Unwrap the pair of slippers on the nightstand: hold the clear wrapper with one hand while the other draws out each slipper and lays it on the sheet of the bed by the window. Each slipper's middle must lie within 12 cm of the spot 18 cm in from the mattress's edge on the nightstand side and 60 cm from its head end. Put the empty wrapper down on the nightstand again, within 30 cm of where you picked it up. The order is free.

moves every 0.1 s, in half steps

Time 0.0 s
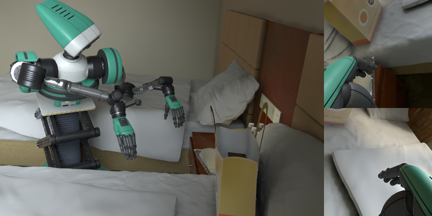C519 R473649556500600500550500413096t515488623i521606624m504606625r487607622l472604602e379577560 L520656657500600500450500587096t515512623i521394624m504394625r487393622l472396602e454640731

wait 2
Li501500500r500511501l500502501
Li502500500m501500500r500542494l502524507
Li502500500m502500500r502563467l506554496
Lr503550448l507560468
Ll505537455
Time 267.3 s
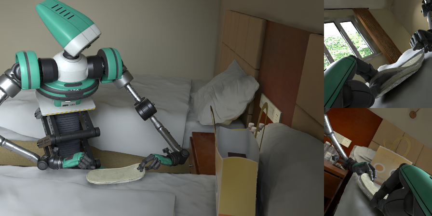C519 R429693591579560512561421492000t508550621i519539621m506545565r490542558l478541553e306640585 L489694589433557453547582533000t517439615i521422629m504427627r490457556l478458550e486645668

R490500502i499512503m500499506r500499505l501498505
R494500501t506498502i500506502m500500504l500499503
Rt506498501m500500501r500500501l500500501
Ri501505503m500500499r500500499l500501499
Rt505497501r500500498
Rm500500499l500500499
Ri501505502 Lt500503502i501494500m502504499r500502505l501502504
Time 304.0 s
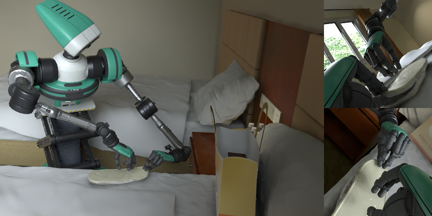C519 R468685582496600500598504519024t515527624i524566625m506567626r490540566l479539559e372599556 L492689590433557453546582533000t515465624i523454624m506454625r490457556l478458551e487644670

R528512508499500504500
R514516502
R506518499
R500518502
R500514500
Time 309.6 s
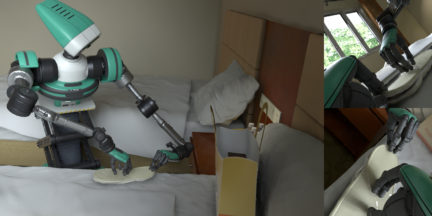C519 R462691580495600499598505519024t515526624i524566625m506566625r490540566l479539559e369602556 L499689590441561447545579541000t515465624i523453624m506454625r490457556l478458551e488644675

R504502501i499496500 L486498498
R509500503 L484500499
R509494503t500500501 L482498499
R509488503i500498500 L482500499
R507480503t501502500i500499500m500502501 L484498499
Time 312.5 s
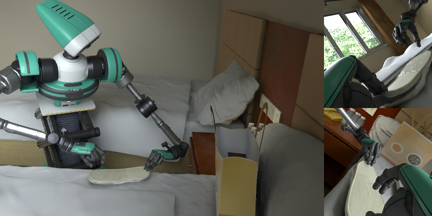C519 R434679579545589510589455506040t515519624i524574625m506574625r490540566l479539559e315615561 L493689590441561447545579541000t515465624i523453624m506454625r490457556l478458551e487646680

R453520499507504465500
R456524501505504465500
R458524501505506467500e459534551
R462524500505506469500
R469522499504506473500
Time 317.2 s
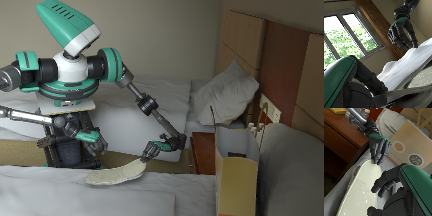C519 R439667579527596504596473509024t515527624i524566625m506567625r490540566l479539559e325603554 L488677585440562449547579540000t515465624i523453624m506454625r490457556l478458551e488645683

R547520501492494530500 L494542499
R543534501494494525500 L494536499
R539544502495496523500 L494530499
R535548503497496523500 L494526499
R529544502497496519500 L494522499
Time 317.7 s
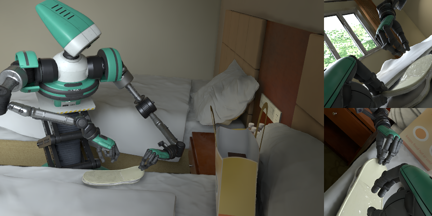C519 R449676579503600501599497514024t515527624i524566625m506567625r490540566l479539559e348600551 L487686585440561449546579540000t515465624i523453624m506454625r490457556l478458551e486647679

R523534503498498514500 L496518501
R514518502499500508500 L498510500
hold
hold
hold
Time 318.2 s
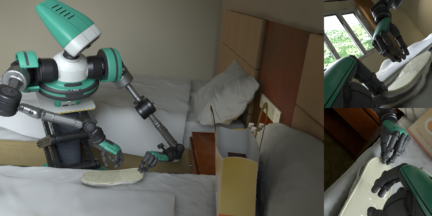C519 R452681580496600500599504515024t515527624i524566625m506567625r490540566l479539559e356601552 L486689585440561449546579540000t515465624i523453624m506454625r490457556l478458551e485647678

R512504498
R524510496
R536512496
R540514496
R536516498
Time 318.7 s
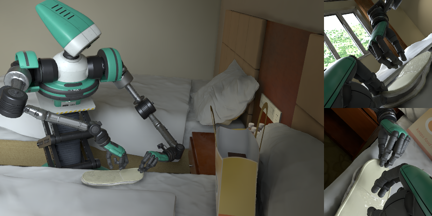C519 R459683579496600500599504515024t515527624i524566625m506567625r490540566l479539559e362603553 L486689585440561449546579540000t515465624i523453624m506454625r490457556l478458551e485647678

R528520498
R518520497
R508520499
R502518500
R500514500
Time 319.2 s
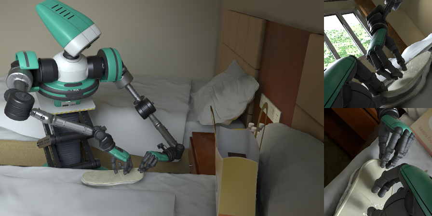C519 R463689578496600500599504515024t515527624i524566625m506567625r490540566l479539559e366606556 L486689585440561449546579540000t515465624i523453624m506454625r490457556l478458551e485647678

R500512500
R498510500
R498506500
R498504500
R494504499
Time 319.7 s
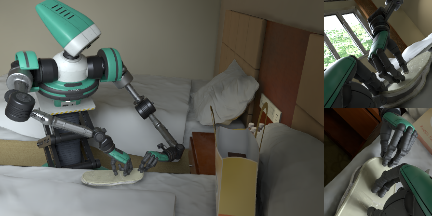C519 R463691578496600500599504515024t515527624i524566625m506567625r490540566l479539559e366607556 L486689585440561449546579540000t515465624i523453624m506454625r490457556l478458551e485647678

R486504498m500500501
R481502497i500500501e489492494
R481502497
R481504497i500498500m500498500
R479504495i499496499
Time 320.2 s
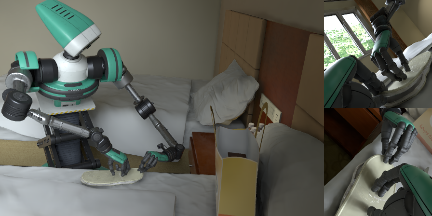C519 R460691578497600500599503515025t515528624i524569626m506567626r490540566l479539559e364606555 L486689585440561449546579540000t515465624i523453625m506454625r490457556l478458551e485647678

R479504495i499496499
R479502495i499496499m500499499
R481502497
R481504497
R488502498
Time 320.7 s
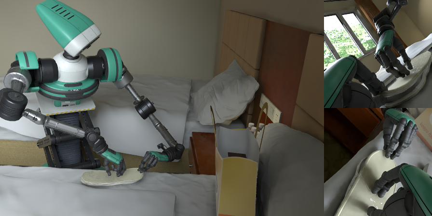C519 R455691577496600500599504515023t515528624i523565625m506566625r490540566l479539559e360606553 L486689585440561449546579540000t515465624i523453625m506454625r490457556l478458551e485647678

Rt500498501i500499500
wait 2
Ri501500500m500499500
Rt500499500
L504500499
L508500501
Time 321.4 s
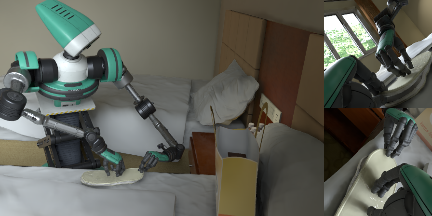C519 R455691577496600500599504515023t515528625i524566625m506567625r490540566l479539559e359606553 L487689585440561449546579540000t515465624i523453625m506454625r490457556l478458551e485647678

L510500500
Rt500498500 L510500502
L510500502
L512498502
Ri499500500
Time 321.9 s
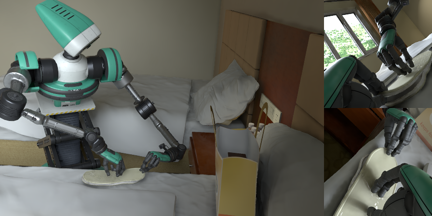C519 R455691577496600500599504515024t515527624i524566626m506567625r490540566l479539559e359606553 L489689585439561449546579540000t515465624i524453625m506454625r490457556l478458551e486647677

Rt500499500 L506498501
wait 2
Rt500498500m499498500
L504500501
Ri500499499 L508500501
Rm500497499 L510500502
L512498502
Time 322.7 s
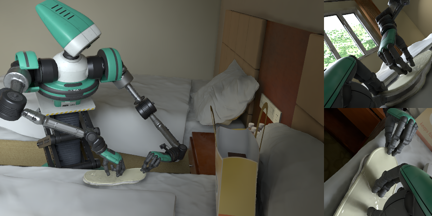C519 R455691577496600500599504515025t515527624i523567625m506567626r490540566l479539559e359606553 L490689585439561449546579540000t515465624i524453625m506454625r490457556l478458551e486646676

Ri501500500 L513498504
Rt500503500i500499500m500496499 L514498502
Rt501508498i500497499m500495498r500500498l500500498 L512500502
Rt501510498i499495499m500493498r500500497
Rt500506499l501500497
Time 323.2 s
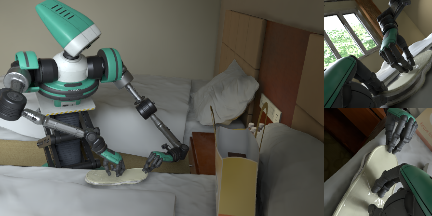C519 R455691577496600500599504515020t516532623i524566625m506567626r490540565l479539558e359606553 L492689586439561449546579540000t515465624i524453625m506454625r490457556l478458551e486646674

Rt500502500i500498500m500495499r500500497 L504498501
Rt499498501r500500497l501501498
Rt499497501r500500497l500500498
Rr499501498l500501498
hold
Rt500497500m500497499r500501501l500500501
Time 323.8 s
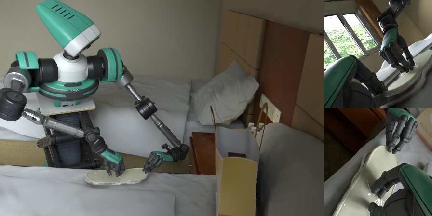C519 R455691577496600500599504515015t516534623i524565625m506565625r490541560l479541554e359606553 L492689586439561449546579540000t515465624i524453625m506454625r490457556l478458551e486646674

L507500503
Rt500497501r500500502l500499502 L509500503
Rr500500502 L512498502
Rt500497501i500500501r500500502l500500502 L514498502
Rr500500502 L515500504
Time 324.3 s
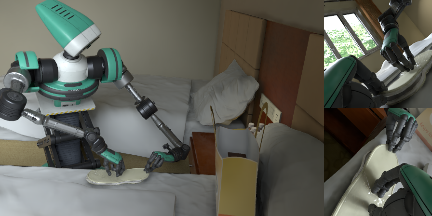C519 R455691577496600500599504515019t516532624i524566626m507566626r490541563l478540557e359606553 L493689586439561449546579540000t515465624i524453625m506454625r490457556l478458551e487645673

Ri500499500m500497499 L515500504
hold
hold
Rr500500501l501499501
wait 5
L510498502
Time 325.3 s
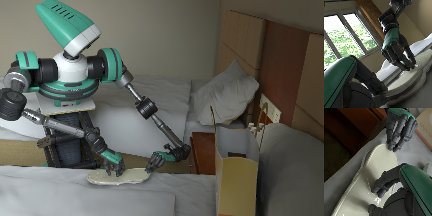C519 R455691577496600500599504515019t516532624i524566626m507566626r490540565l479539558e359606553 L494689586439561449546579540000t515465624i524453625m506454625r490457556l478458551e487645672

L512500502
L514500502
L515498504
L517498503
L515500504
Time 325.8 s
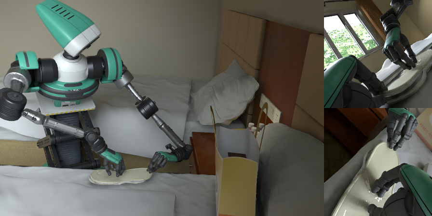C519 R455691577497600500599504515020t516532624i524567626m507567626r490540565l479539558e359606553 L497690586439561449546579540000t515465624i524453625m506454625r490457556l478458551e488644670

L510500502
hold
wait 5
L509498503
L512498502500498498500
L514498502500496498500
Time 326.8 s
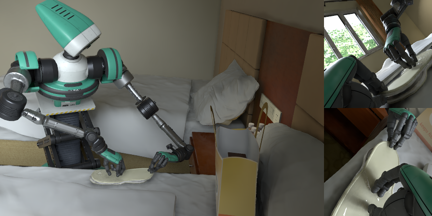C519 R455691577497600500599503515020t516532624i524566626m507567626r490540565l479539558e359606553 L498690587440561449546579540000t515465624i524453625m506454625r490457556l478458551e488644669

L515498504502494498500
L517498505502494498500
L519498505502494498500
L519498503502494498500
L517498503502494498500
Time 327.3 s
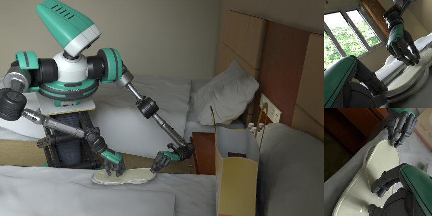C519 R455691577497600500599503515020t516532624i524567626m507567626r490540565l479539558e359606553 L501690587442562447545578543000t515465624i524453625m506454625r490457556l478458551e489643671

L515498504
L512498502500496498500
L510498502
hold
hold
L506500501
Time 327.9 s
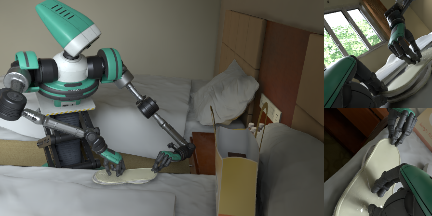C519 R455691577497600500599503515020t516532624i524566626m507567626r490540565l479539558e359606553 L502690587443562446545578543000t515465624i524453625m506454625r490457556l478458551e489643671

hold
hold
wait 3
L508498501
L510498502502496500500
L515498504502494498500
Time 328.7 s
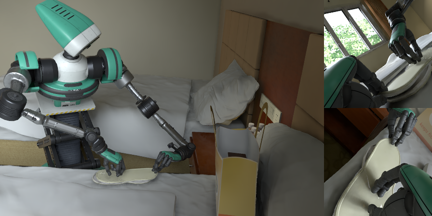C519 R455691577497600500599503515020t516531624i524566626m507567626r490540565l479539558e359606553 L503690587444562446544578544000t515465624i524453625m506454625r490457556l478458551e489643671

L517498503502494498500
L517498503502494498500
L517500503502494498500
L517500503500494498500
L519498503500494498500
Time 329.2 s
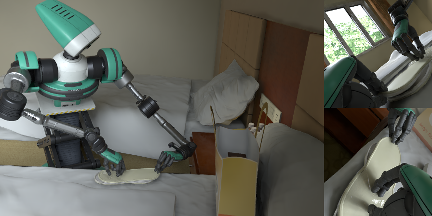C519 R455690577497600500599503515021t516531624i524567626m507567626r490540565l479539558e359606553 L505690588446563444543578546000t515465624i524453625m506454625r490457556l478458551e489643672

L517498503502494498500
L515498504
hold
hold
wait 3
L510498502500496498500
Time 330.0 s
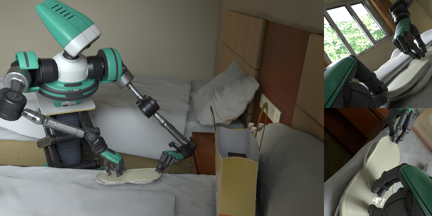C519 R455690577497600500599503515021t516531624i524567626m507568626r490540565l479539558e359606553 L507690588448564443542577547000t515465624i523453625m506453625r490457556l478458551e489643673

L513498504
L515498504502494498500
L517498503502494498500e507492509
L519498503502494498500
L521498503502494498500
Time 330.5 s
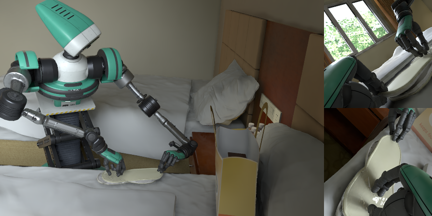C519 R455690577497600500599503515021t516531624i524567626m507568626r490540565l479539558e359606553 L509690588450564442541577549000t515465624i523453625m506453626r490457556l478458551e490642674

L519498503502492498500
L519496503
L517498505500494498500
L517498503
L512498502502496498500
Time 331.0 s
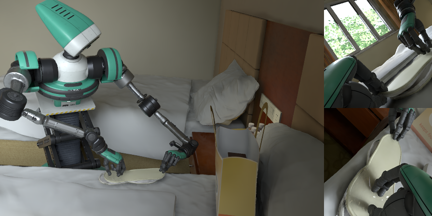C519 R455690577497600500599503515022t516531624i524568626m507568626r490540565l479539558e359606553 L512690589452565441540576551000t515465624i524453625m506453626r490457556l478458551e490642675

hold
hold
L513498504500496500500
L515498504
L517498503502494498500
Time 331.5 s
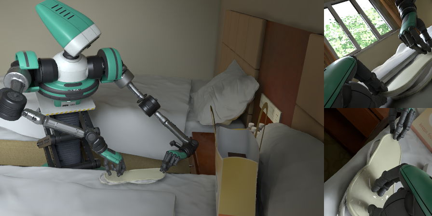C519 R455690577497600500599503515022t516531624i524568626m507569627r490540565l479539558e359606553 L512690589453565440539576552000t515465624i524453625m506453626r490457556l478458551e491642675

L519498503
L521496505502492498500
L521496503502492498500
L519498503
L517498503501494496500
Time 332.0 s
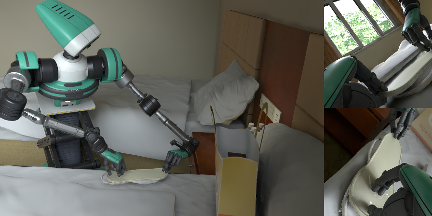C519 R455690577497600500599503515025t516531624i524570626m507571627r490540565l479539558e359606553 L515690589455566440538575554000t515465624i524453625m506453626r490457556l478458551e491642676

hold
L512498502500496498500
hold
hold
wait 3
L513498504
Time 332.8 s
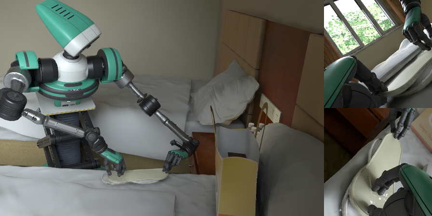C519 R455690577497600500599503515025t516531624i524570626m507571627r490540565l479539558e359606553 L515690589456566439538575554000t515465624i524453625m506453626r490457556l478458551e491642676

L515498504502496498500
L519496503502494498500
L521496505502492498500
L521498505502492498500
L521498503
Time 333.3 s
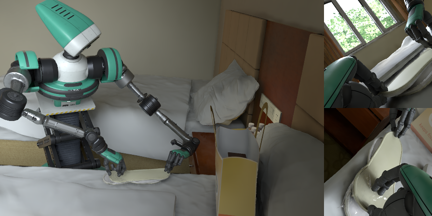C519 R455690577497600500599503515025t516530624i524570626m507571627r490540565l479539558e359606553 L518690589458567439536574557000t515465624i523453625m506453626r490457556l478458551e491642677

L519496503501494496500
L517498503501494496500
L515498504
hold
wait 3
L510498502500496498500
